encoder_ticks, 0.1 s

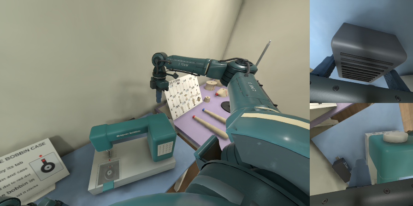R joints 104 64 -100 93 -77 95 131, 457 -360 296, -8 8 -99, -97 22 9, 0. L joints 67 51 -104 101 90 -63 83, 341 204 23, -27 -20 -94, 59 -81 0, 90. Torso joints 396. Base. Head -38 36. Camera 98 -54 620, 64 -50 -59, -62 -79 0
3235,2778,912,3101,1167,3123,3541,0,2809,2628,863,3198,3067,1334,2996,90,396,0,0,2048,1616,2458

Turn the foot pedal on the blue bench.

3236,2778,912,3101,1167,3124,3541,0,2794,2664,874,3215,3065,1378,3083,80,396,0,0,2048,1616,2458
